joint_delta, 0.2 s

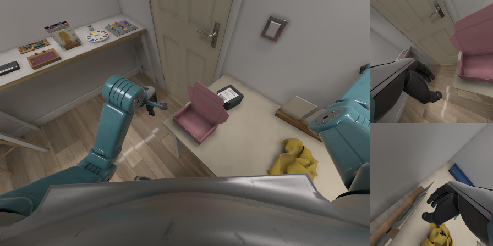R joints 52 32 40 51 -43 -98 74, 373 -704 178, 7 8 -99, -66 -74 -10, 26, tips 15 26 124, 21 67 125, 4 68 125. L joints 26 9 -31 128 0 -110 32, 425 114 215, 0 0 -100, -100 0 0, 38, tips 15 -20 124, 21 -73 125, 4 -74 125. Torso joints 387. Base. Camera 110 -3 626, 50 -2 -86, -4 -100 0

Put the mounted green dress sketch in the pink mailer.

R498499500503501501500501t500499500i500500500m500500500 Lt500500500i500499500m500500500 B500500500
